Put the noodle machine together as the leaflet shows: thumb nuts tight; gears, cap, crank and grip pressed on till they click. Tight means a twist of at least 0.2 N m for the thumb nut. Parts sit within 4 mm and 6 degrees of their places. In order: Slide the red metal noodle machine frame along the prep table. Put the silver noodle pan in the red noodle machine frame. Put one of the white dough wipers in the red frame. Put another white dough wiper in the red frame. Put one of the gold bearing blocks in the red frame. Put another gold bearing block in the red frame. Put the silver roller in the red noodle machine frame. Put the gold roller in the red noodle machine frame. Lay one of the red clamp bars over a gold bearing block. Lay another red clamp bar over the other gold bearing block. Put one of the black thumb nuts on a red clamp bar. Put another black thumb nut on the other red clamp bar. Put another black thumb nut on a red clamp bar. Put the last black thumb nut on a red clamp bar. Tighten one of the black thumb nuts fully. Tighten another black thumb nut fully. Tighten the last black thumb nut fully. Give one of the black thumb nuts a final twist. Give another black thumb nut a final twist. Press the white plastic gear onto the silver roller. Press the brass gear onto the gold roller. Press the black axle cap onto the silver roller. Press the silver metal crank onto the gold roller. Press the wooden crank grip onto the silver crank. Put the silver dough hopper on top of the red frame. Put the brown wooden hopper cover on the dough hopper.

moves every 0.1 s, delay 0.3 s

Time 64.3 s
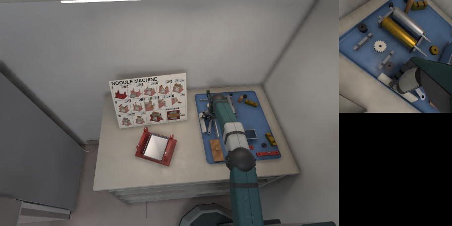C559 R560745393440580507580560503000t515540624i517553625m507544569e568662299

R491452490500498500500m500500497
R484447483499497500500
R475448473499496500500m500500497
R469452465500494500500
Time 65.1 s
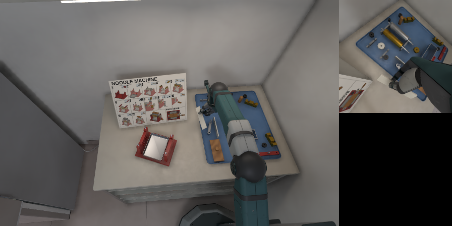C559 R548711380439580503579560509000t515540624i517553625m507544564e563634282

R478497465499494500500
R484502472499495500500
R491503484
hold
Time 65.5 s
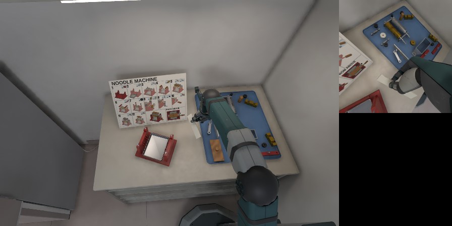C559 R535704362439580497578560517000t515540624i517553625m507545563e559622269

hold
R500500500
hold
B504500500
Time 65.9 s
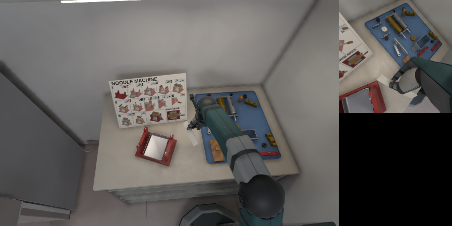C559 R532705356440580495578560519000t515540624i517553625m507545563e559620266

B511500500
Rt506530485 B520500500
B528500500
B536500500
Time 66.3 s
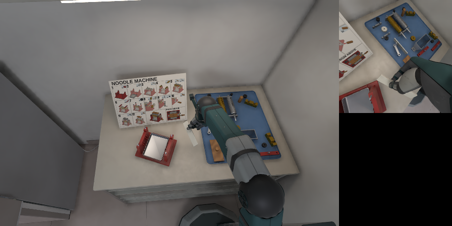C559 R532705356440579495578560519000t515540624i517553625m507545563e557620266

B543500499
B550500499
B556500499
B561500500
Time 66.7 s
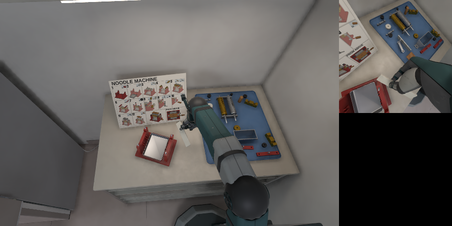C559 R519705355440580495578560519000t515540624i517553625m507545563e543620265

B566500500
B569500500
B572500499
B573500499
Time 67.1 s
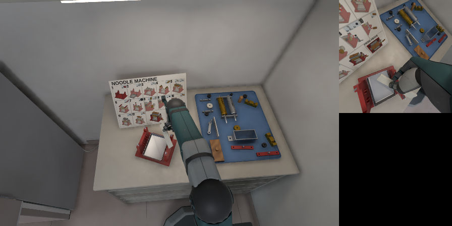C559 R492705353440580495578560519000t515540624i517553625m507545563e518620263

B575500499
B574500499
B573500499
B570500500
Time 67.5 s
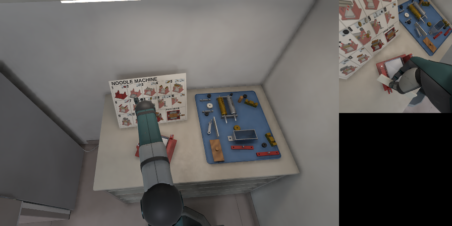C559 R462705351440580495578560518000t515540624i517553625m507545563e488620261

B567500500
B563500499
B559500499
Rt507530485 B553500500
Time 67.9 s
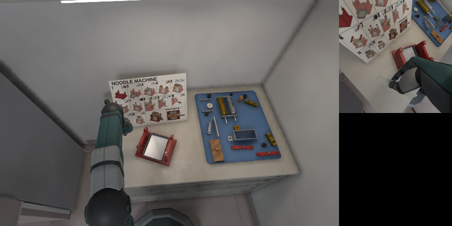C559 R436705350440580495578560518000t515540624i517553625m507545563e458620260

B546500500
B539500500
B531500500
B523500500
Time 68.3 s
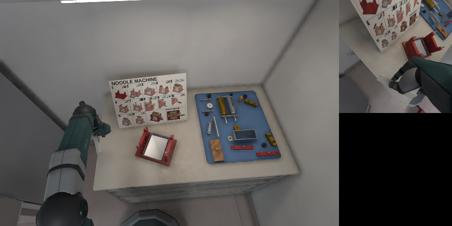C559 R410705348440580495578560518000t515540624i517553625m507545563e436620258

B515500499
hold
B501500493
B499500482
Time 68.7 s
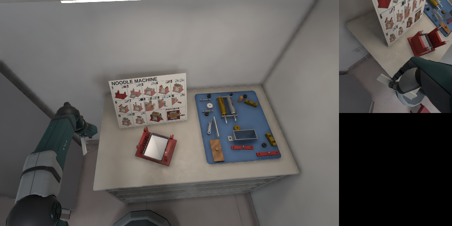C559 R400705347440580495578560518000t515540624i517553625m507545563e426620258

R501500500 B500500466
R501500500 B500500452
B500500440
B500500431
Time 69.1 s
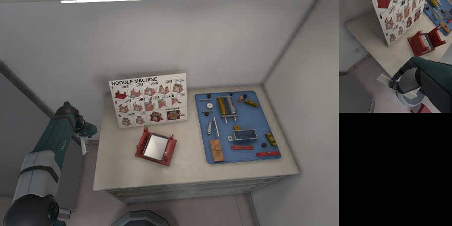C559 R404705349439580497578560515000t515540624i517553625m507545563e428620259

R501500500 B500500426
B500500423
B500500425
B500500429
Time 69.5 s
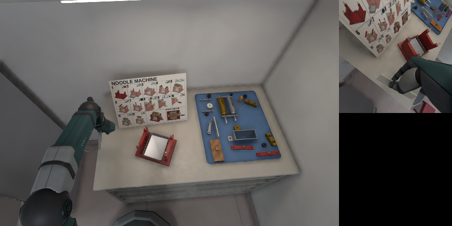C559 R430705355440580508580560501000t515540624i517553625m507545563e437620262

B500500438
B500500448
R499500500 B500500461
B500500475
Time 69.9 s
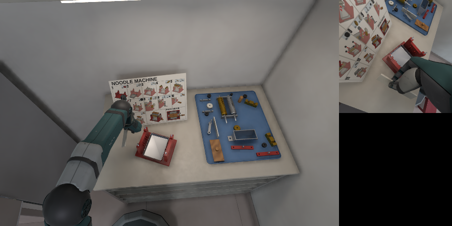C559 R461705356443580520578560484000t515540624i517553625m507545563e448620263

hold
R499499501
hold
R499500500
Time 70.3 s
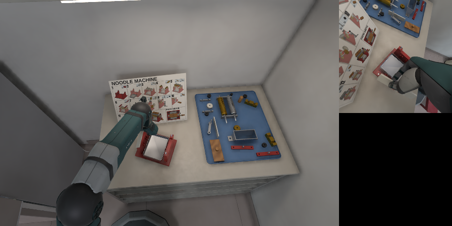C559 R475705354445580526576560477000t515540624i517553625m507545563e452620263

hold
hold
hold
R503502501506486496500
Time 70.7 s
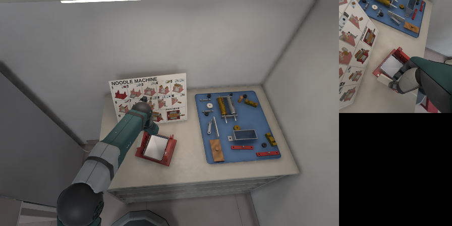C559 R474705354445580526576560477000t515540624i517553625m507545563e452620264

R505505501513472491500
R507507500515465487500
R508508501514465485500
R509510501513466482500
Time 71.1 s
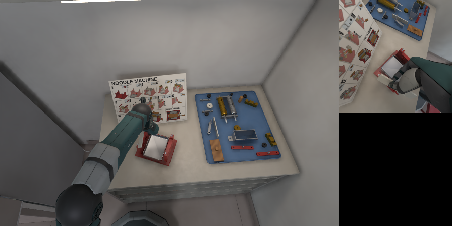C559 R475706354445581522582557497000t515540624i517553625m507545563e452618261

R509511501512467480500
R508512500512468478500
R507513500511468476500
R506515499510469474500
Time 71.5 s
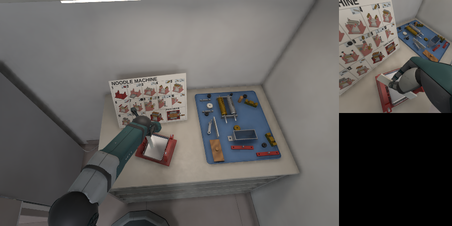C559 R479710355457589513582532548000t515540624i517553625m507545563e451616257

R504516499509472474500
R502516499506479479500t508530485
R500516499504487486500
R500511499502494493500
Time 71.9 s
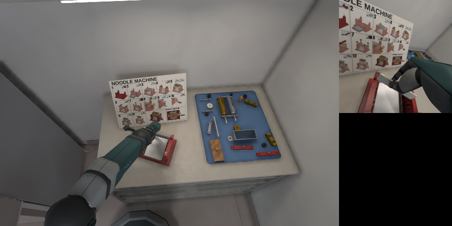C559 R483717354486598514558497582000t516540624i517553625m507545563e451615255

hold
hold
hold
R492496499500499500500
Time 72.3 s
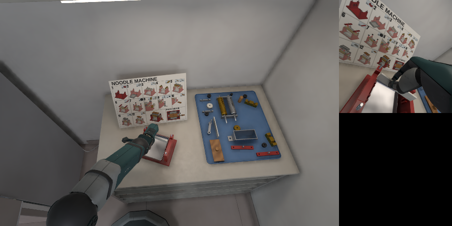C559 R483721354497599516546487588000t517540624i517553625m507545563e451616257

R484491498500497500500
R476486496500496500500
R471482495500495500500
R464479493500493500500
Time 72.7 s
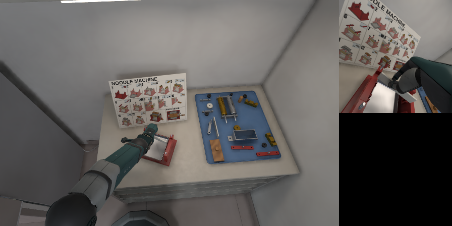C559 R480720354497599516545487589000t517540624i517553625m507545563e450615255

R459476491499492500500
R459476490499493500500
R463478490500493501500
R468481491500494501500t505530485
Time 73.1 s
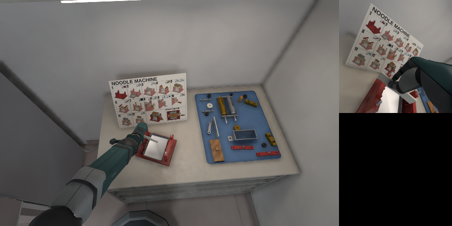C559 R465710350495599516535487593000t517540624i517553625m507545563e444610247

R474485492500495500500
R484491496
R493497499
hold
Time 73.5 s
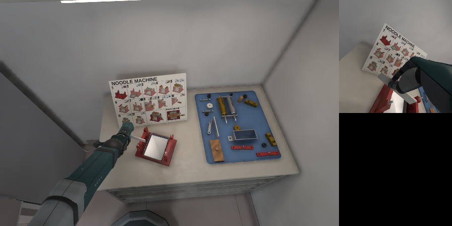C559 R454703347494599516528487595000t517540624i517553625m507545563e440607237

hold
hold
R500500500500500500500
B500500503
B500500513
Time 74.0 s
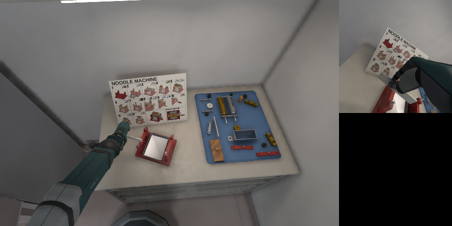C559 R452702346494599516527487595000t517540624i517553625m507545563e439607237

B500500528
R499499500 B500500543
B500500556
R499500500 B500500565
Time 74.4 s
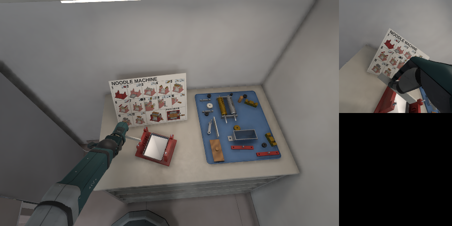C559 R445702346493599515522487597000t517540624i517553625m507545563e438607236

R499500500 B500500572
B500500576
B500500577
B500500573
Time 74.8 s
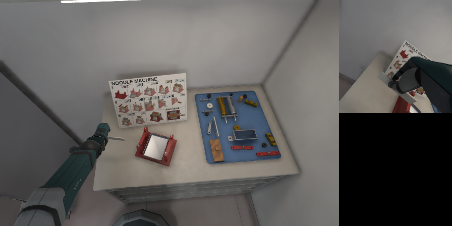C559 R423702344490599514506487599000t517540624i517553625m507545563e434607234

Rt504530485i506470483 B500500566
B500500557
B500500546
R500500500 B500500532
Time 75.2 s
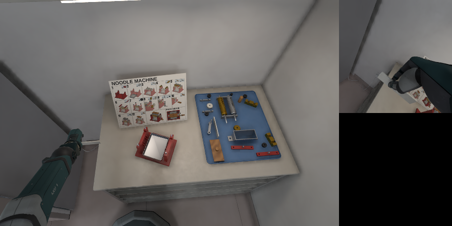C559 R395702335488599511485487598000t517540624i517553625m507545563e429607230

B500500517
R501500500 B495500505
B484500500
B475500498
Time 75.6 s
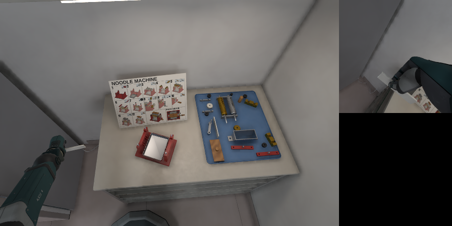C559 R383702329487599510475487596000t516540624i516553625m507545563e428607228

B475500499
B486500499
B496500495
B501500487
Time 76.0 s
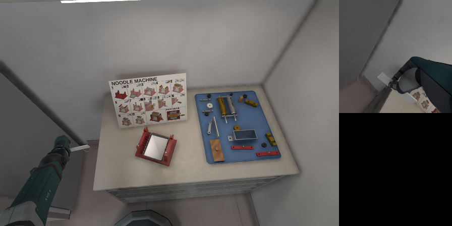C559 R392702330486599510476487596000t516540624i516553625m507545563e436607228

B501500477
R502500501 B500500467
B500500458
B500500450
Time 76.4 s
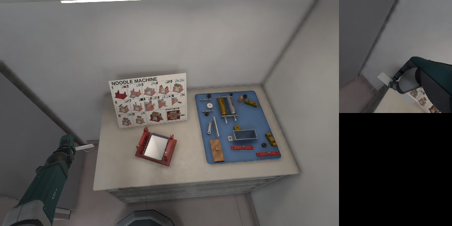C559 R398702333487599511480487597000t516540624i516553625m507545563e437607229

B500500443
R501500500 B500500436
B500500430
B500500424
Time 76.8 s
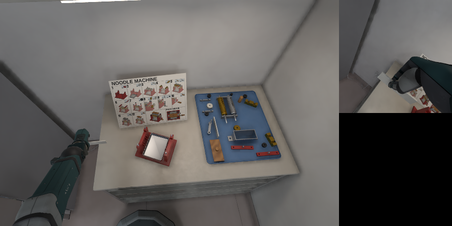C559 R414702339489599512492487599000t516540624i516553625m507545563e440607232

B500500420
R501499500 B500500418
B500500416
Rt503529486 B500500415
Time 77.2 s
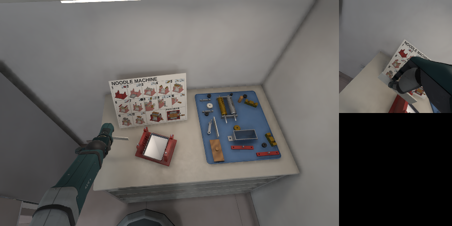C559 R442702346492599515514487598000t516540624i516553625m507545563e445607235

B500500415
B500500416
B500500419
B500500423
